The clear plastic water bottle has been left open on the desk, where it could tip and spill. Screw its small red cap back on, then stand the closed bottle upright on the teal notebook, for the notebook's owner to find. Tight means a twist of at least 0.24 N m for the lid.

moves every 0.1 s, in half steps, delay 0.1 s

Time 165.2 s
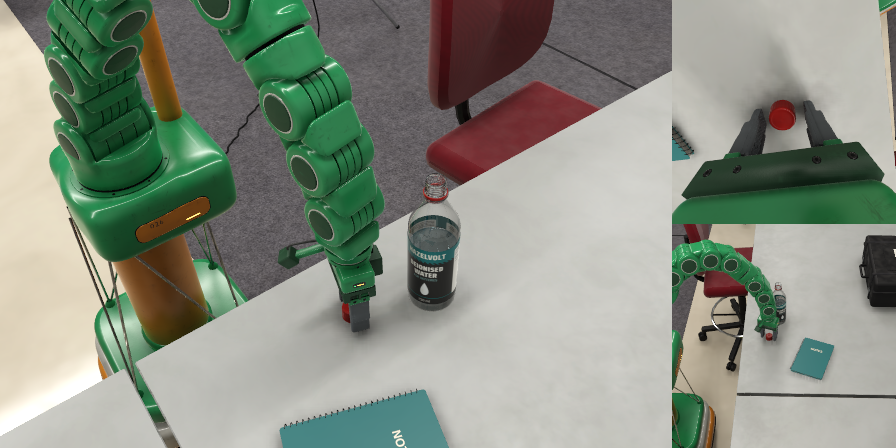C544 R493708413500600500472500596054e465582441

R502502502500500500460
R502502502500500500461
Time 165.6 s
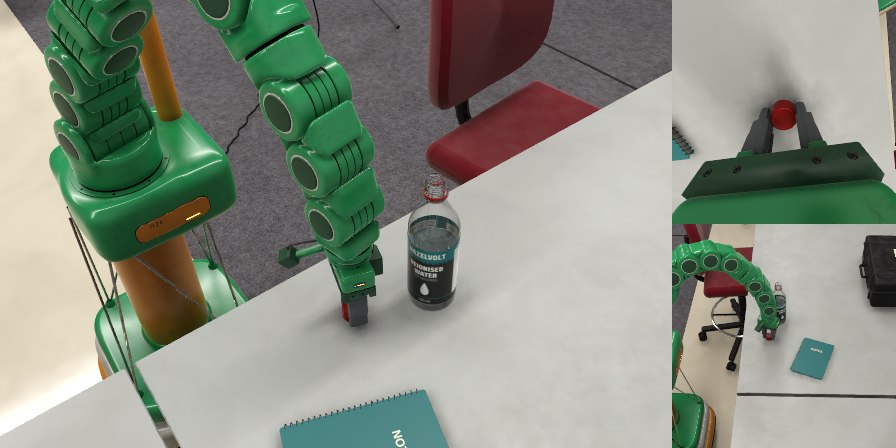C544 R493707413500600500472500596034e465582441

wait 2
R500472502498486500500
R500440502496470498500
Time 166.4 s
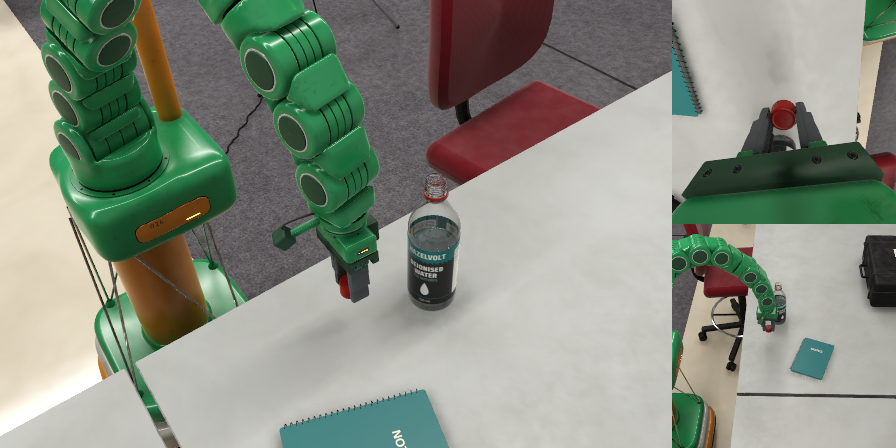C544 R493690413503600498445503583034e457570446

R511388505492432499500
R515392510492430499500
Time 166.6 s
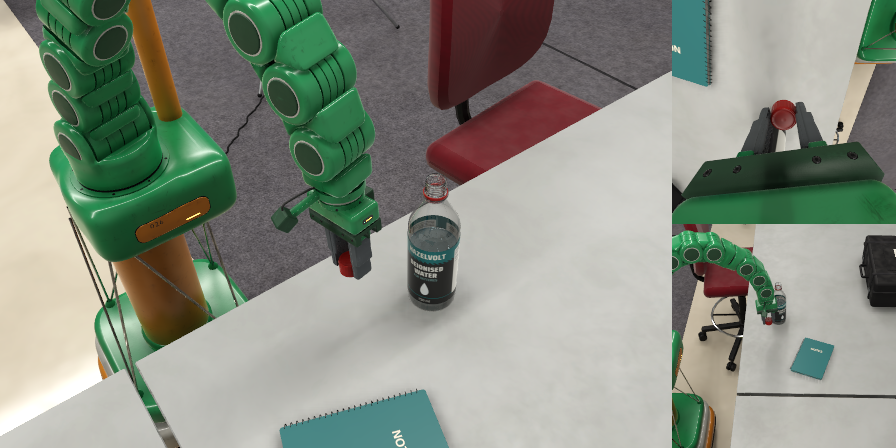C544 R494677413506600496426507567034e451562448

R525392511488422499500
R533394514486416498500
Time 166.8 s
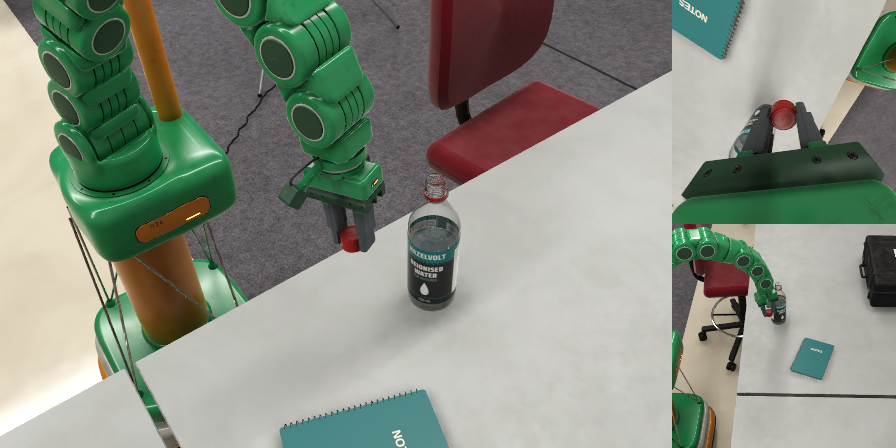C544 R496665414507600494411509545034e445555450

R542406517484412498500
R552424522482410498500
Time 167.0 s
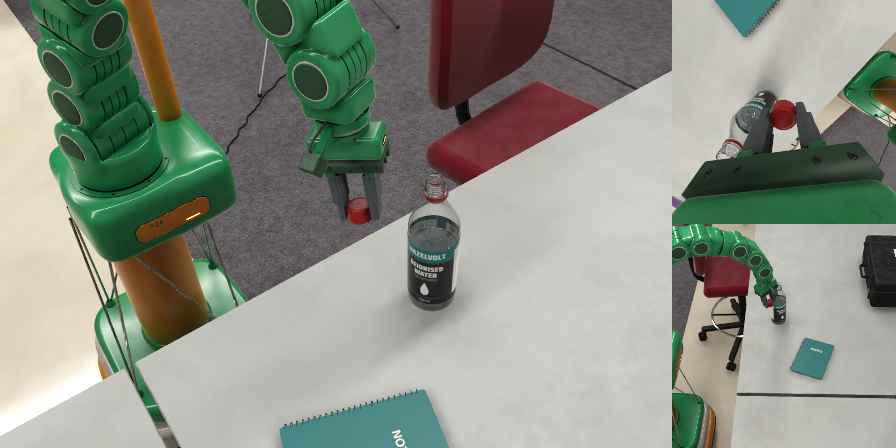C544 R499653415511599492402512514034e441550453

R566444525480412498500
R569464528480418498500
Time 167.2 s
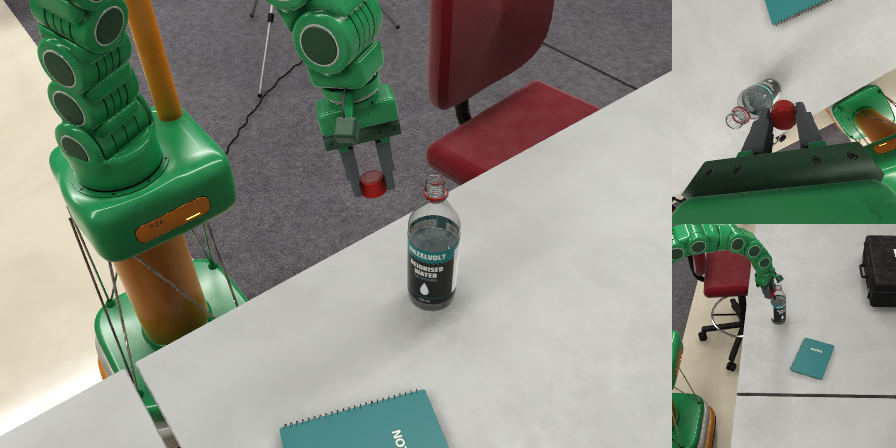C544 R505644417515598490403512479034e439547454

R563486527482432498500
R552500524486450498500
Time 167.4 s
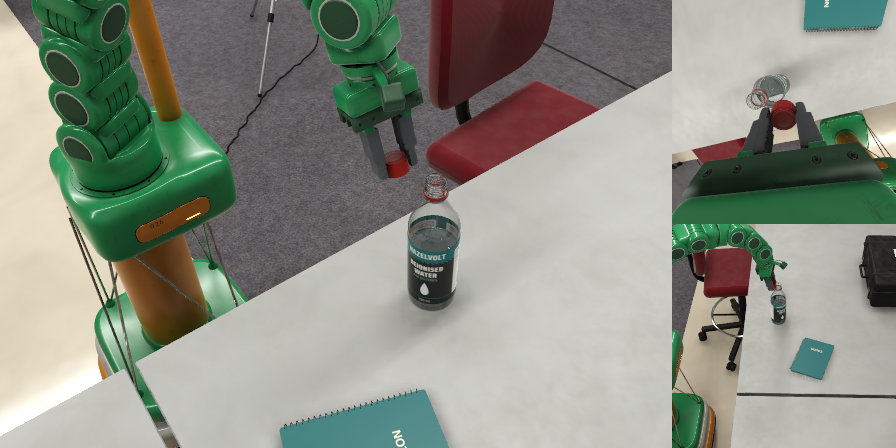C544 R512639419519597488414510449034e440546455

R534504516492472499500
R517502510496488500500
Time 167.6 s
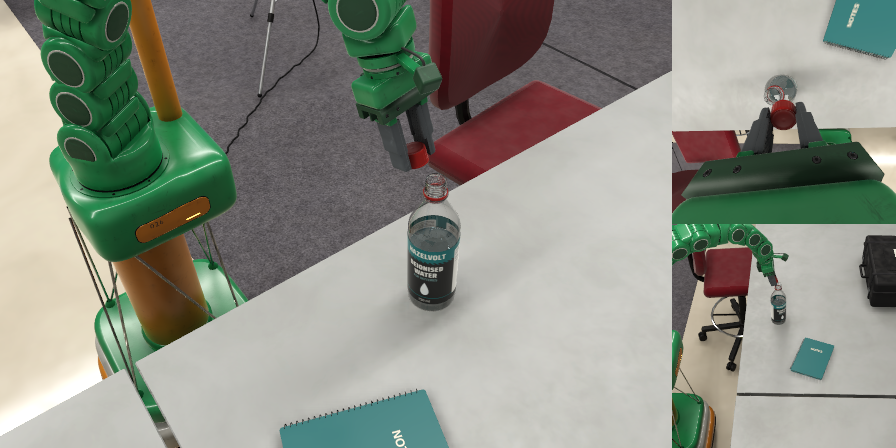C544 R518639422522597487426507433034e443547456

R506502505498494498500
R504502502
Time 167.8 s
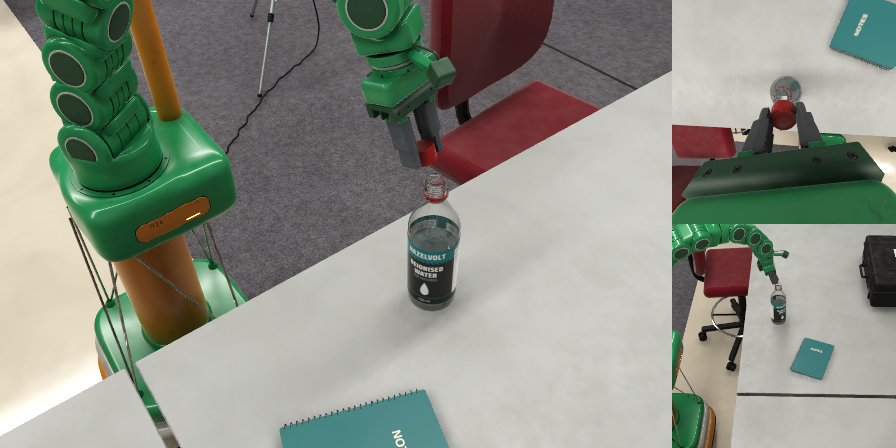C544 R520639423523597487430507429034e444548456

R502500502500500500500
hold
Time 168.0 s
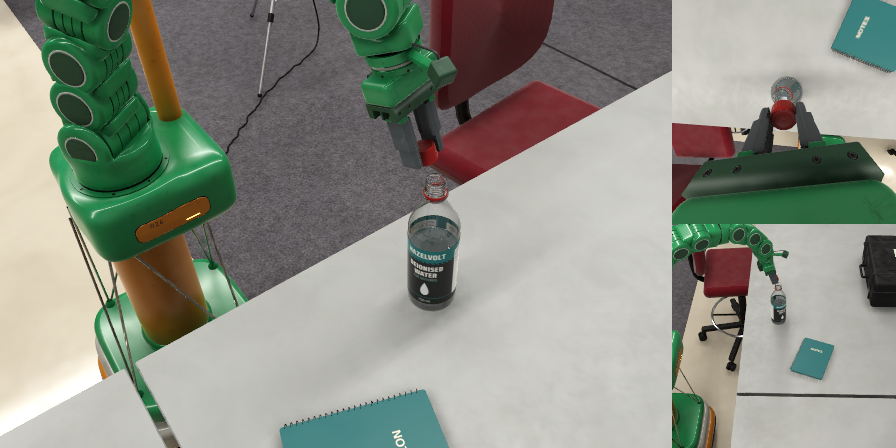C544 R520639423524596487431507428034e444548456

hold
hold
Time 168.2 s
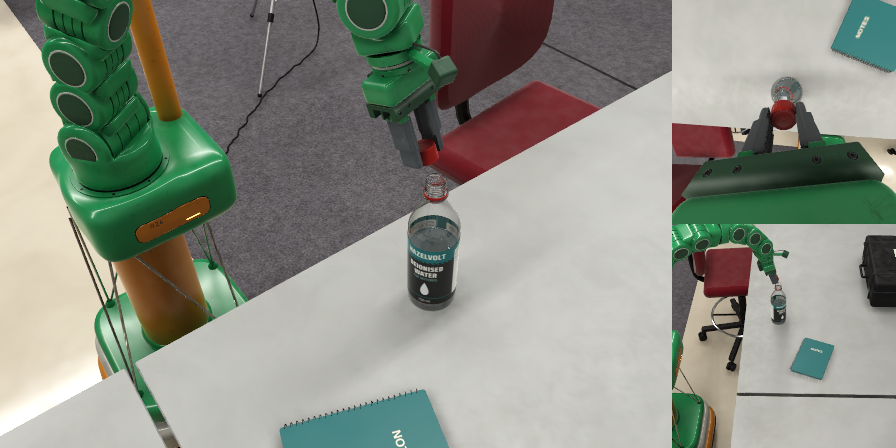C544 R520639423523596487431507428034e444548456

R510518499
R518534498
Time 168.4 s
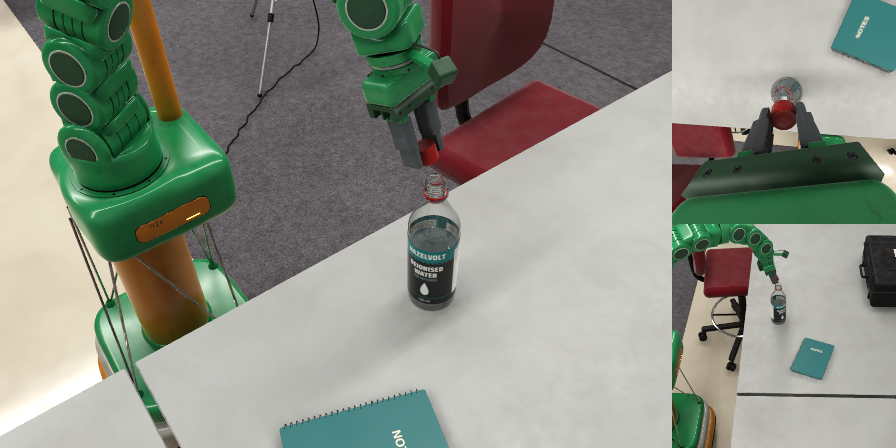C544 R520639423523596487431507428034e444548456

R514534500
R506524503e521514494
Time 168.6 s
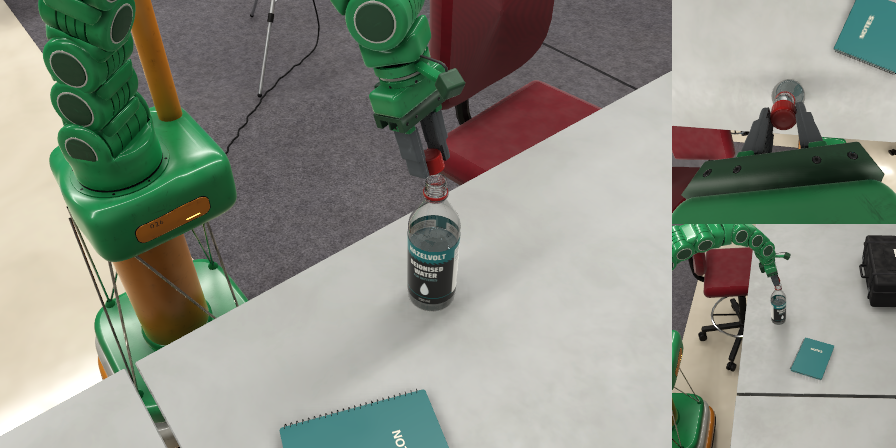C544 R523644422523596487431507428034e447550455

R502516502
R500510502502500502500
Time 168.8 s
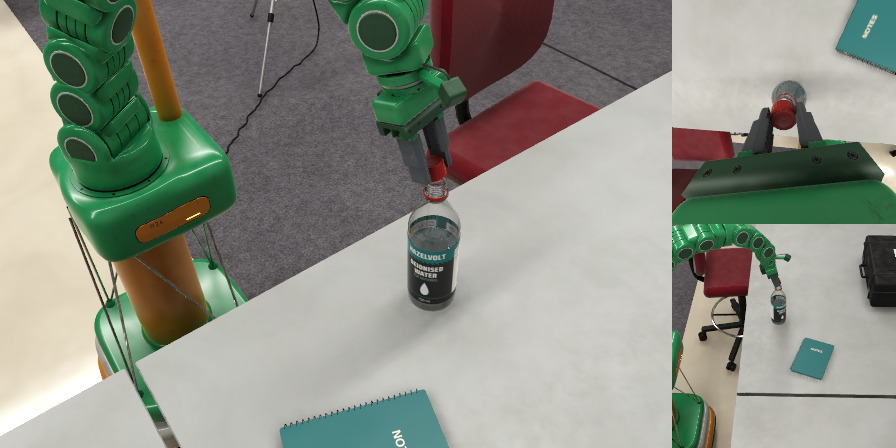C544 R523646422523596487431507428034e448551455

R504506502502500504500
R506506501503500506500
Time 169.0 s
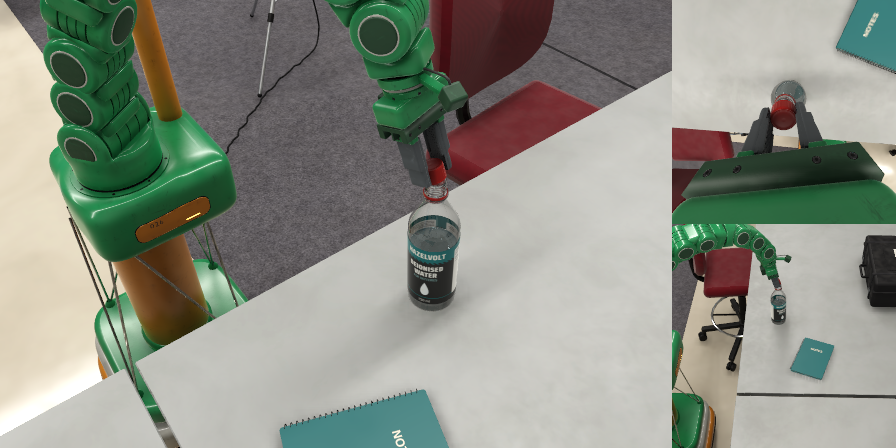C544 R523647422523597487431507428034e449551455

R504504500507500511500
R504506500508500515500
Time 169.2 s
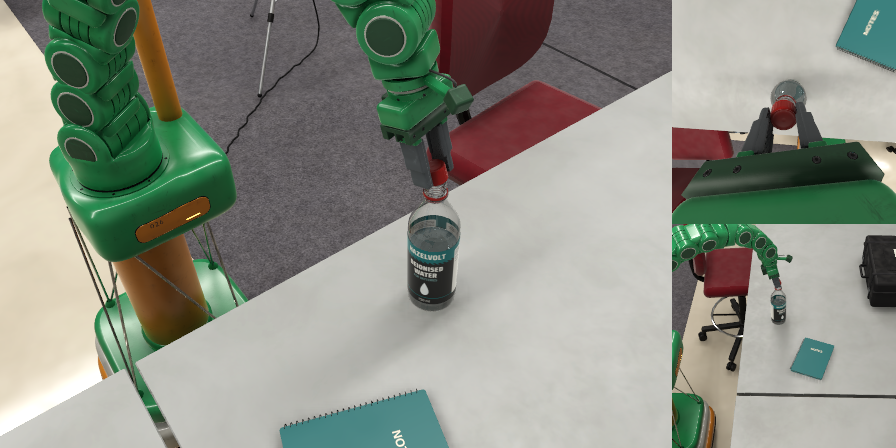C544 R523647422519598489431506428034e451552454

R502512502510500517500
R504510504508500515500
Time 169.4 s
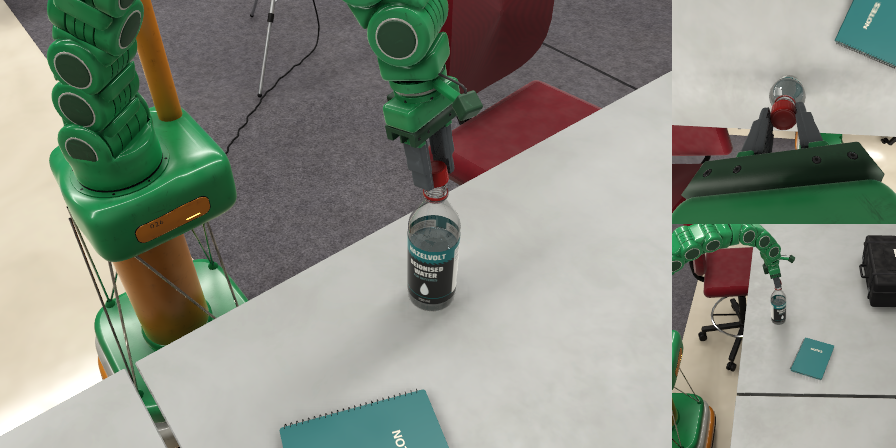C544 R524648421513599493430504428034e454553452

R500506504505500511500
hold
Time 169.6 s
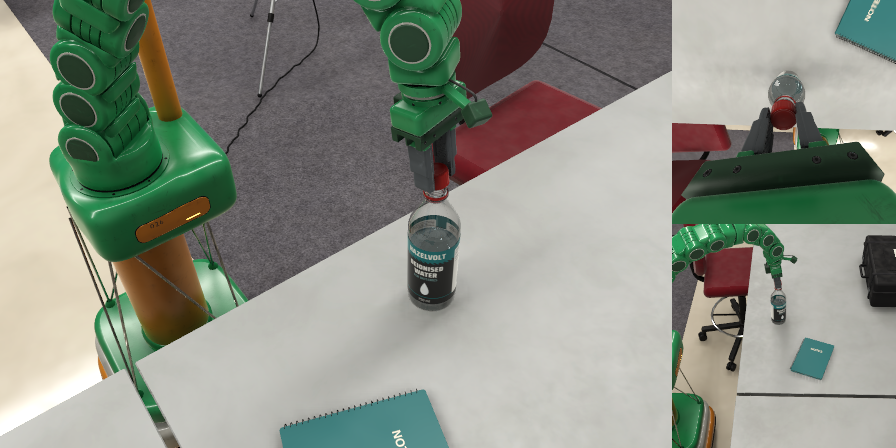C544 R524648422508600496430502429034e458555451

hold
hold
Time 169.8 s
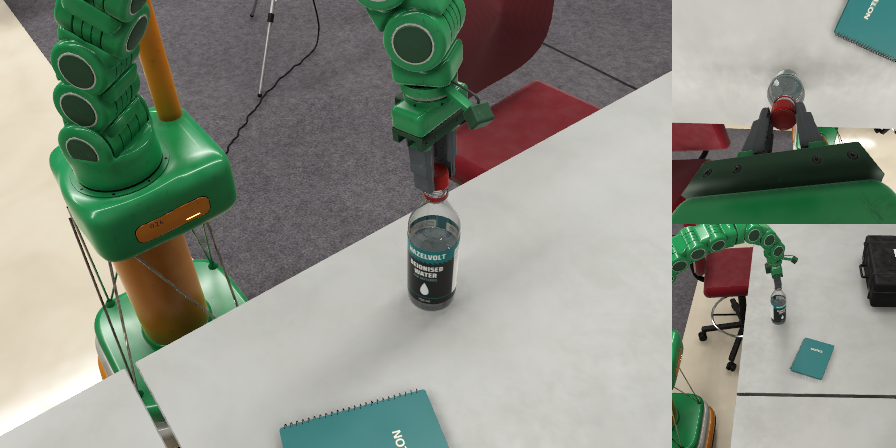C544 R524649421507600496430502429034e459556451

R500508504503500506500
R500514504507500511500
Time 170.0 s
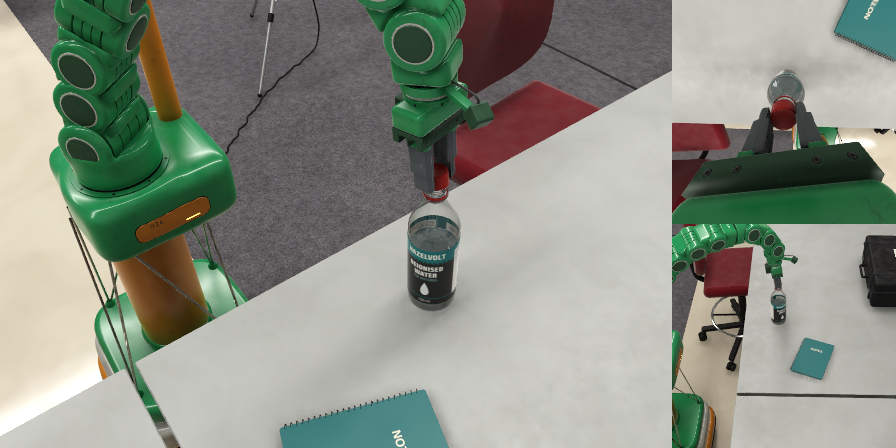C544 R524649421506600496430502429034e459556451

R502516504505500509500
R500516504503498506500
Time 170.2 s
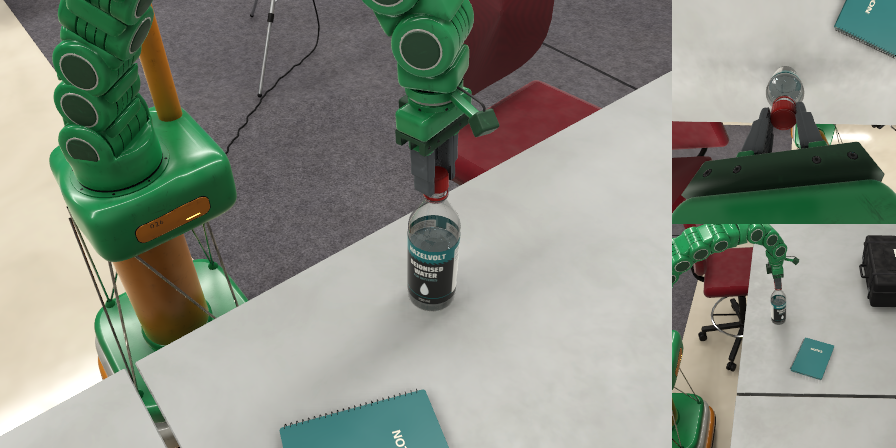C544 R524650421502600499430501429034e462557450

hold
R500510504
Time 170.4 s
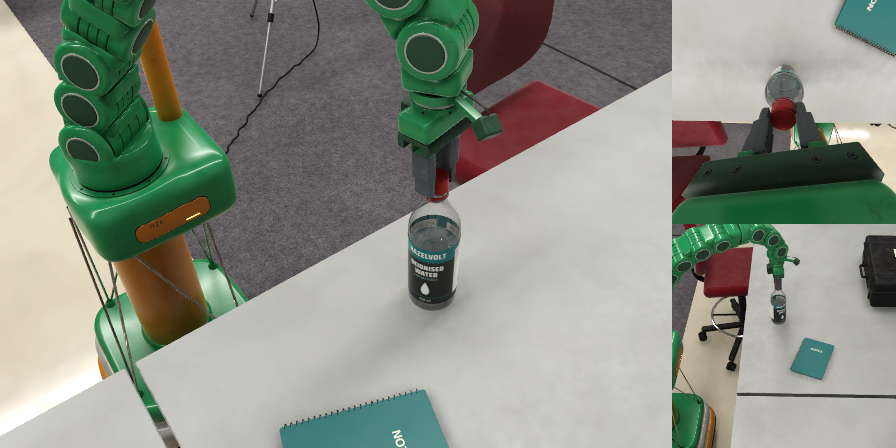C544 R524651421501600500430500428034e464558449

hold
hold
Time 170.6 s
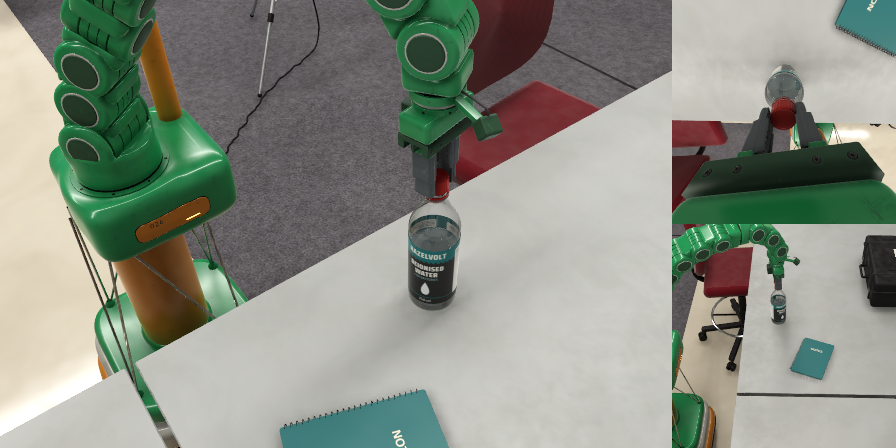C544 R524651421501600500430500428034e464558449

R500510504500528502500
R500510504502558502500
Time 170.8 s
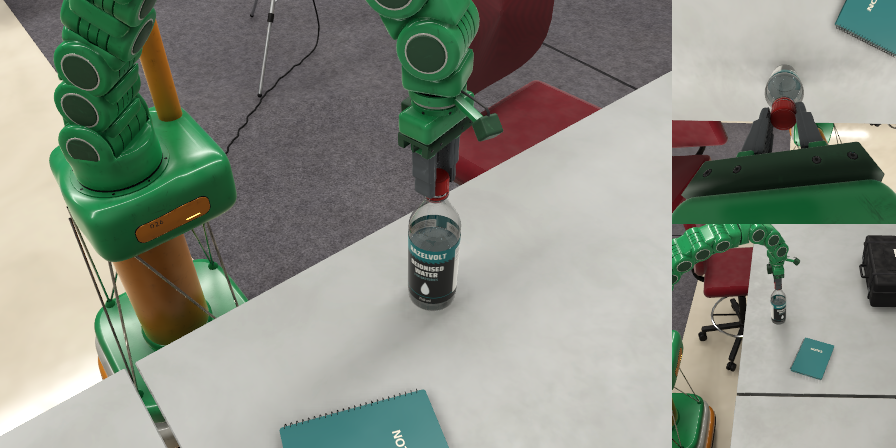C544 R524651421501600500428500430034e464558449

R500510504502578502500
R500510504500594502500
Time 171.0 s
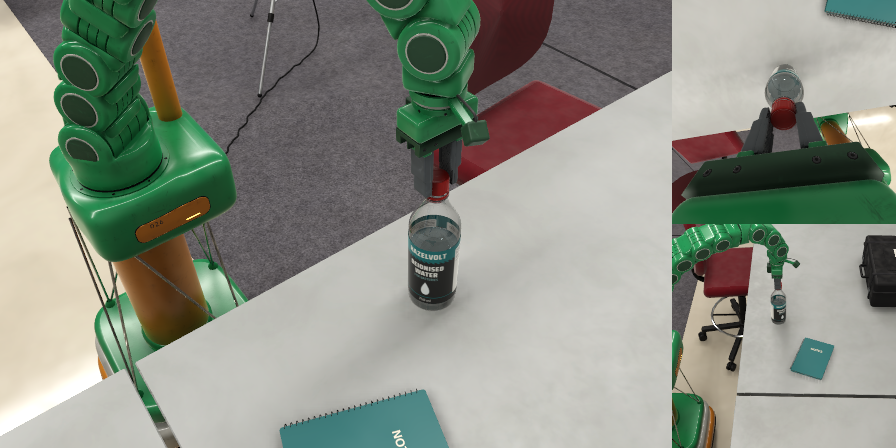C544 R524651421500600500413500451034e464558450

R500510504502602500500
R500512504502604500500
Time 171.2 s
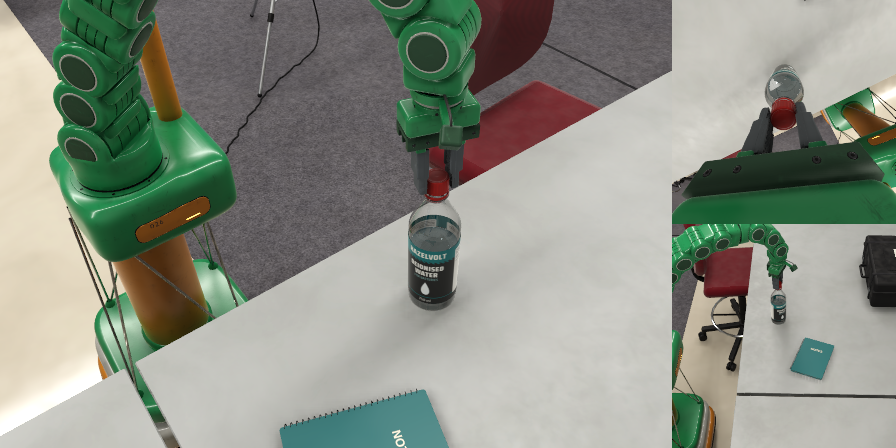C544 R524651422500600499401500486034e465558451

R500512504502606500500
R500512504502608500500
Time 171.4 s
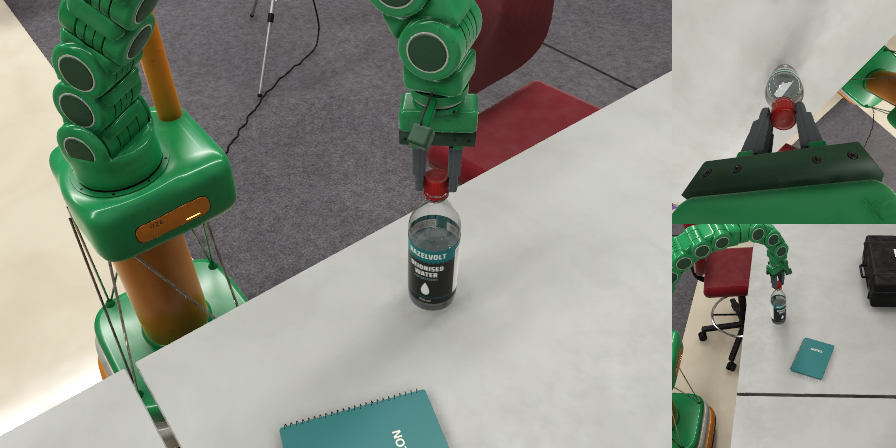C544 R524651421500600499403500525034e465558451

R500512504502606500500
R500512502502606500500
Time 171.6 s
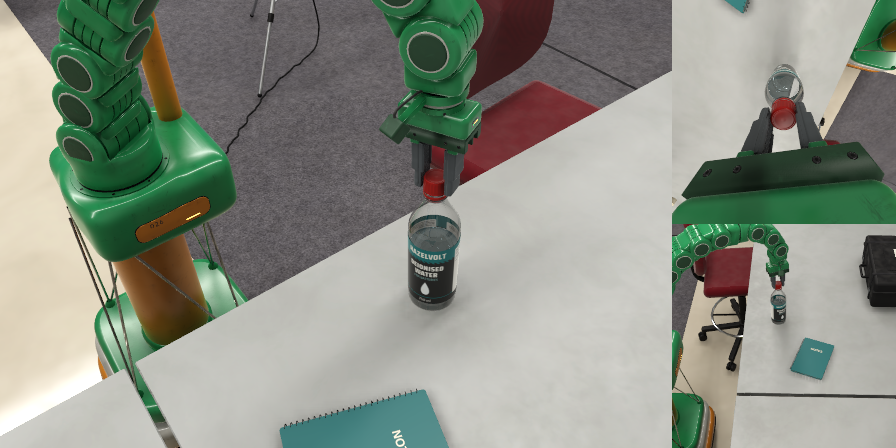C544 R524651421500600499415501553034e466558452

R500512502502608498500
R500512504502608498500
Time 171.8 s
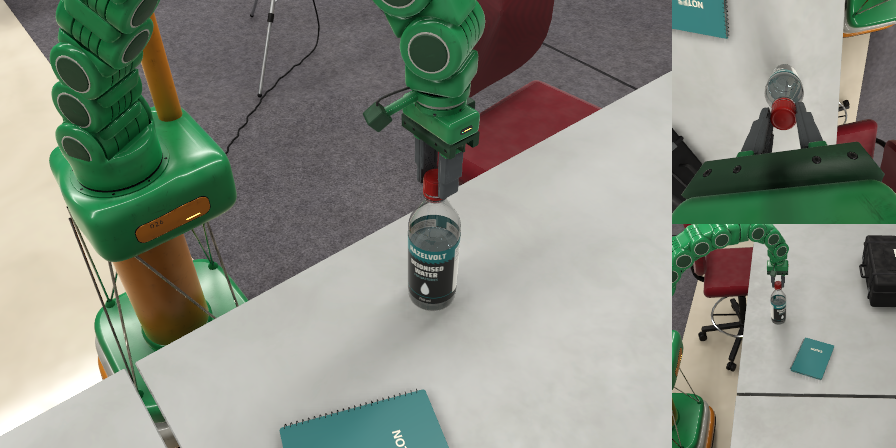C544 R525651421500600499452501588034e467558453

R500512502502606498500
R498512502502606498500
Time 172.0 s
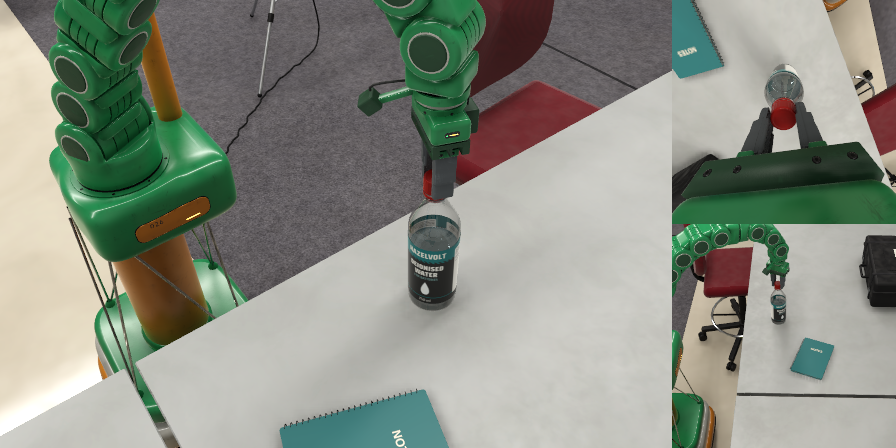C544 R525651421500600499490501600034e468558454

R498514502502606498500
R500514502502606498500
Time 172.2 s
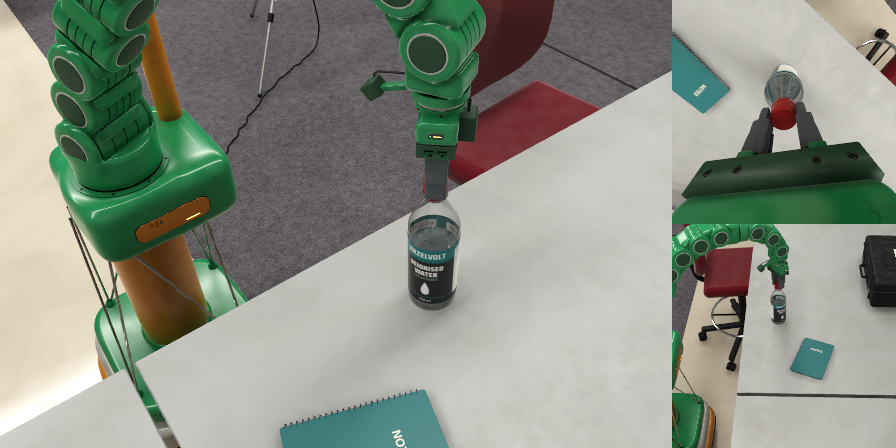C544 R524651421500600500530500595034e468558454

R500514502500608498500
R498514504500608498500
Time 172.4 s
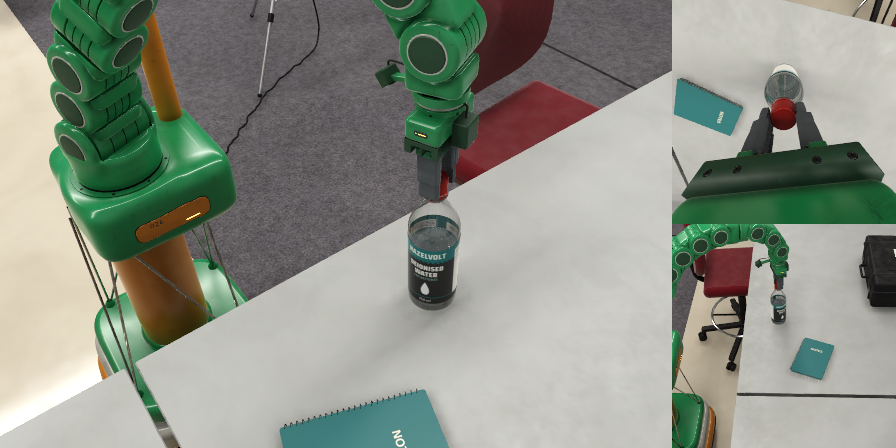C544 R525651421500600500565501576034e469558455

R498516504500606498500
R498518502500606498500
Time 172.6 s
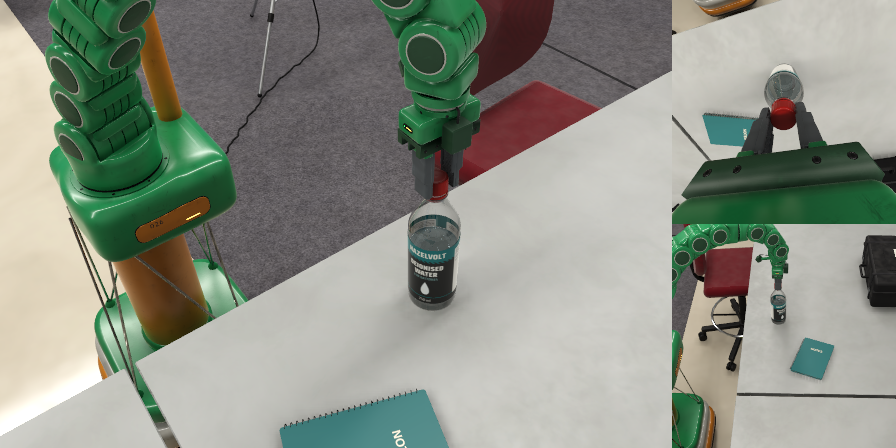C544 R524651421500600500590501544034e469558456

R498520502500596498500
R498522502500584498500
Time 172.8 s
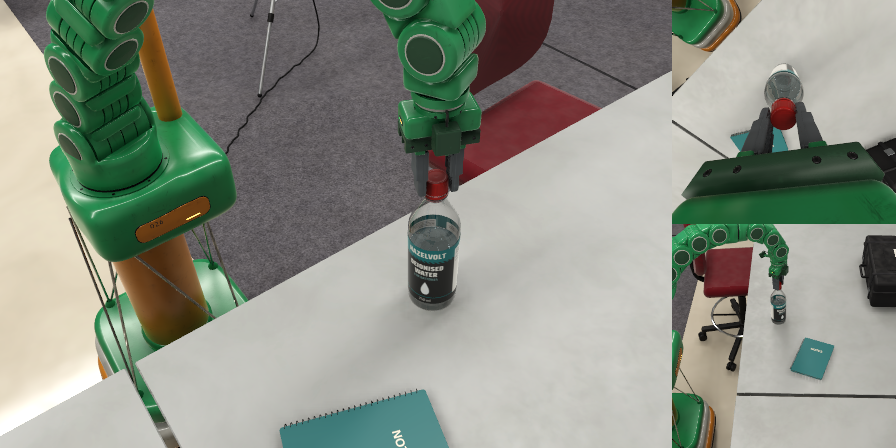C544 R524651421500600500600500507034e469559456

R500522504500570500500
R500522504500560500500
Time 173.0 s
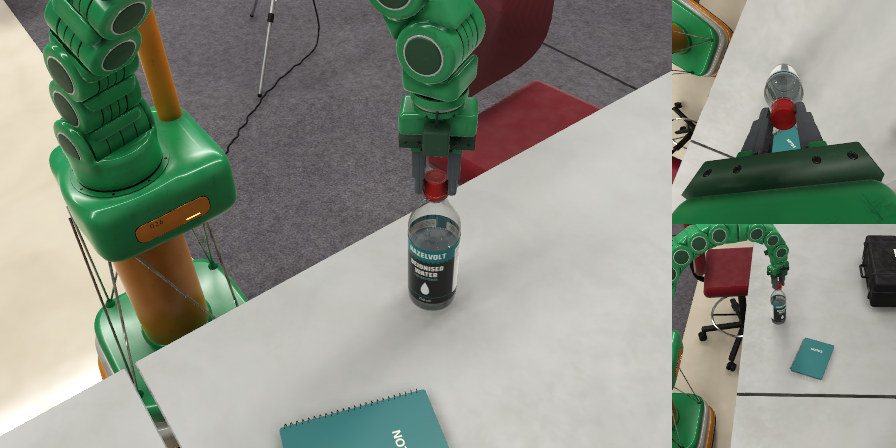C544 R524651421500600500597500478034e469559457

R498522504500552500500
R498522504500548500500
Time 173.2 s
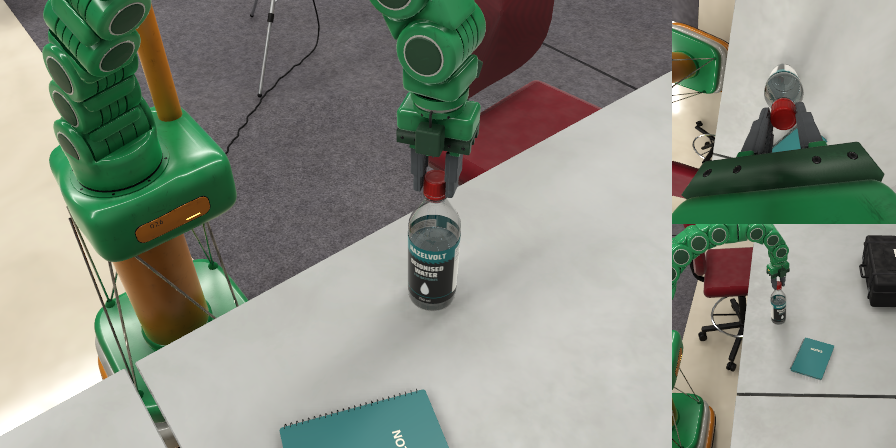C544 R524651421500600500591500458034e469559457

R500522504500546498500
R502522504500546500500
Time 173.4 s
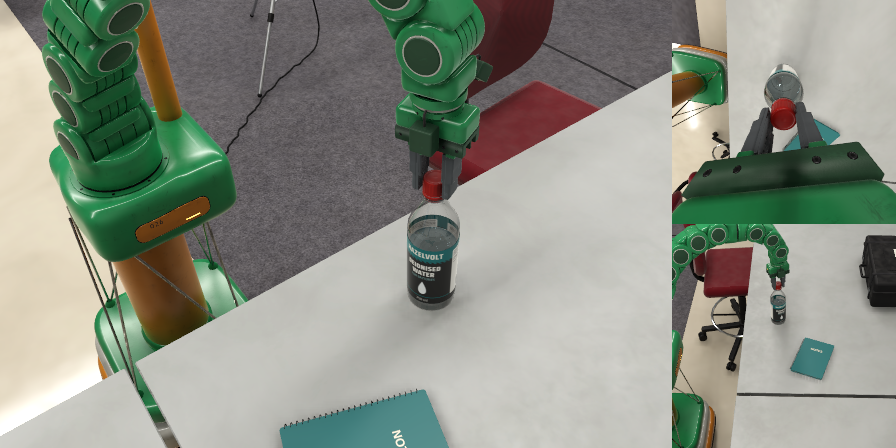C544 R524651421500600500584500446034e469559457

R502522502500546500500
R500522502498546500500
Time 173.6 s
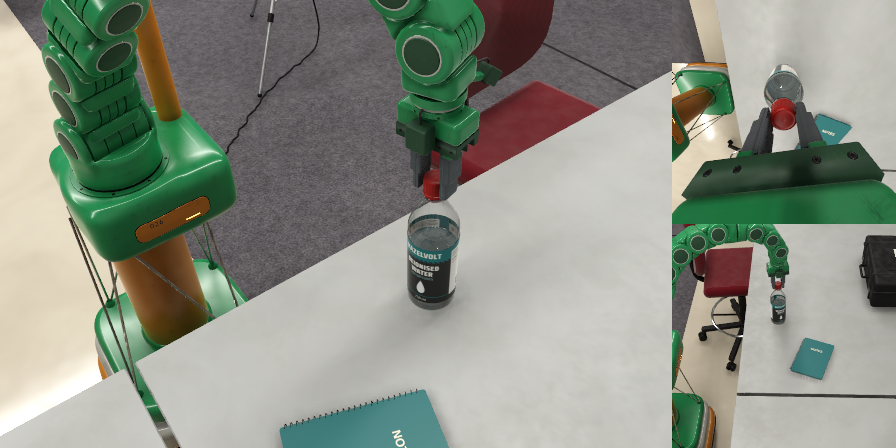C544 R524651421500600500574501433034e469559458

R498524502498548500500
R500526502500548500500
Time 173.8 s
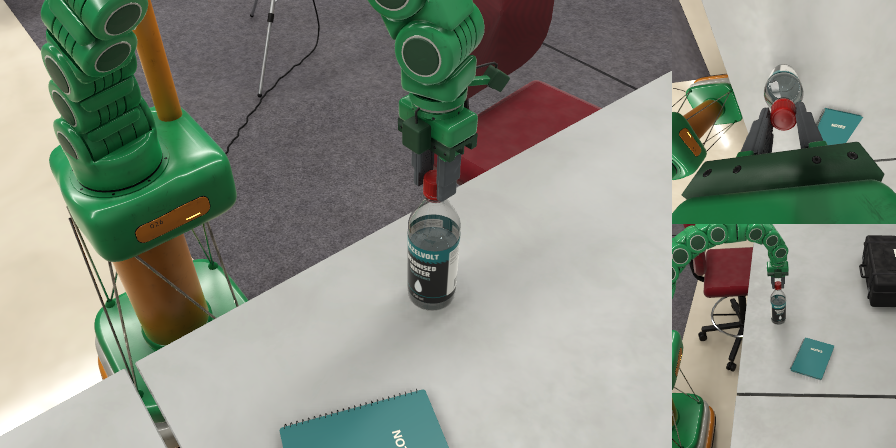C544 R524652421500600500559500419034e469560458

R500528502500546500500
R500526504500546500500
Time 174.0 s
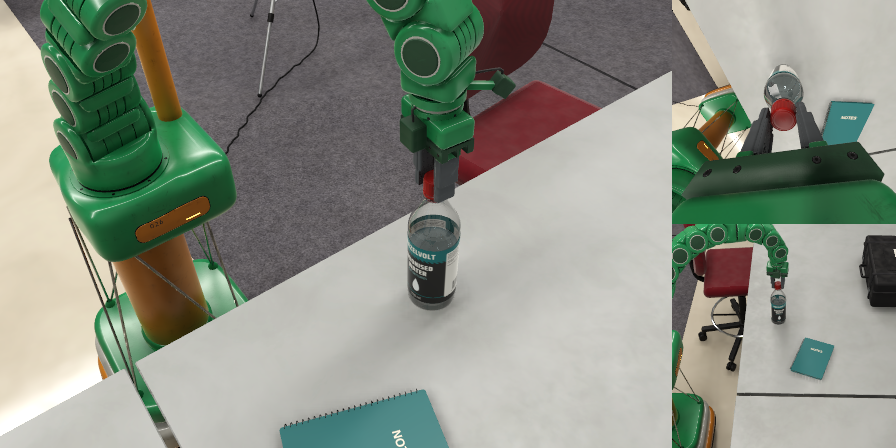C544 R524652421500600501544500410035e469560458

R502500502500490500500
R502498502
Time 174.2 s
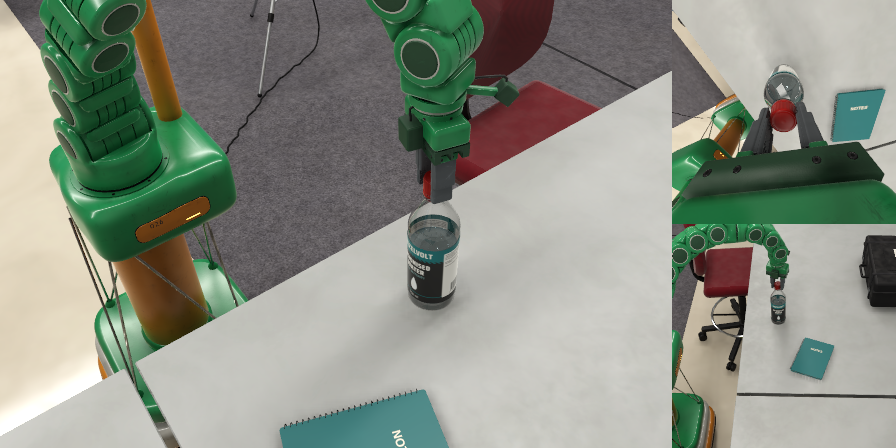C544 R524652421500600501534501406034e470560458

hold
hold
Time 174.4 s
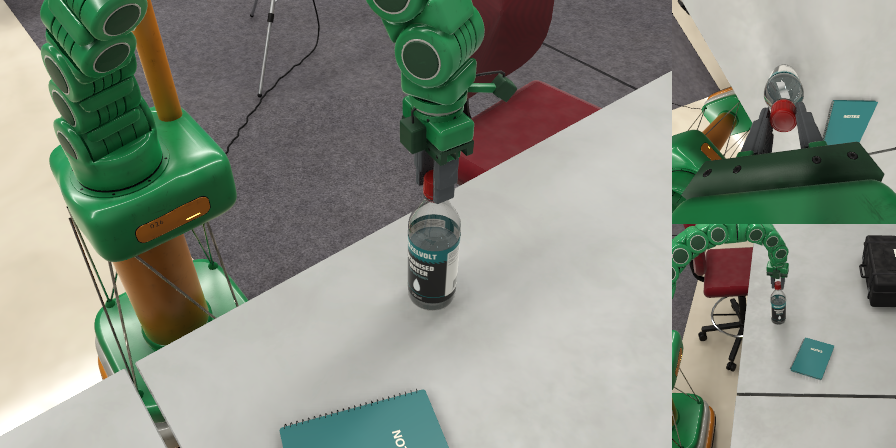C544 R524652421500600501545501411034e470560458

hold
R500498502498502500517
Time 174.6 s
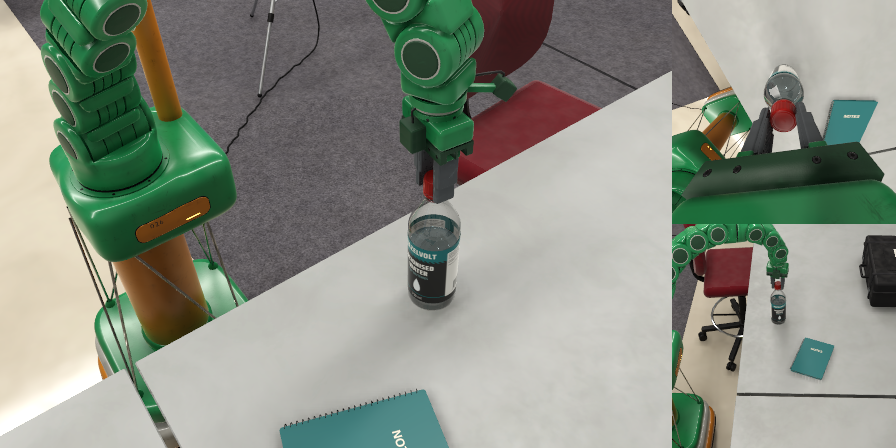C544 R524652421500600501545501410034e469560458

R500498502498504500500
R504500502503522492500
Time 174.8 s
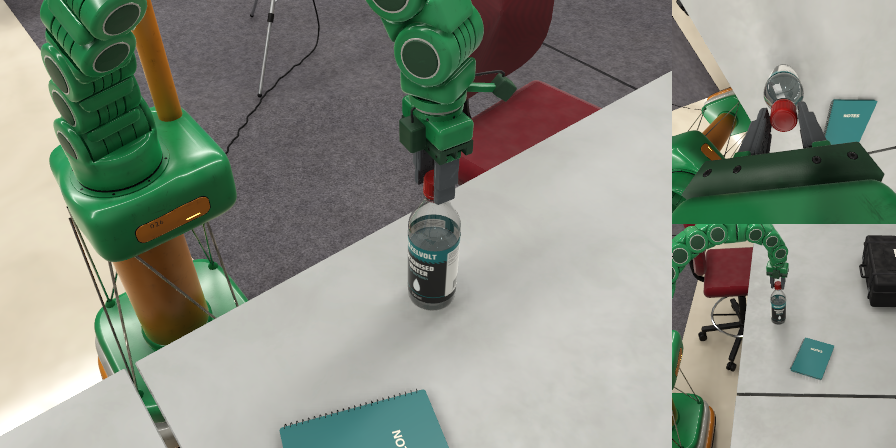C544 R524652421500600500544500410039e469560459

R506502505506544483500
R504504504505554472500
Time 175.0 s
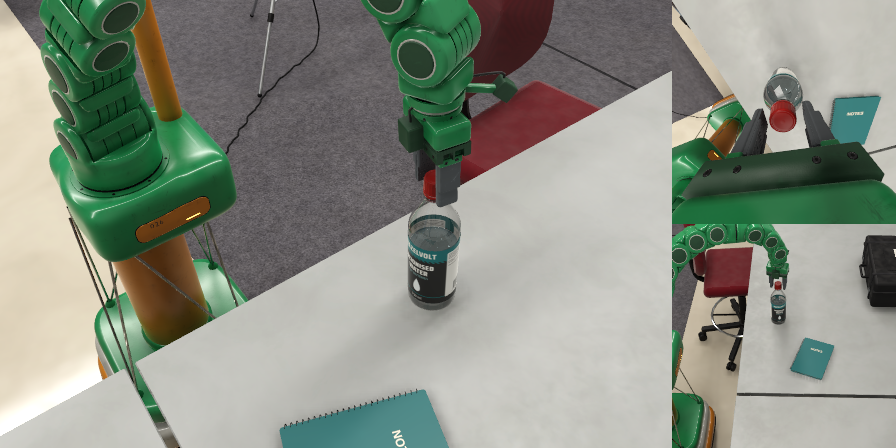C544 R524652421505600501533500406051e468560458

R504504502504556466500
R504502502502552460500
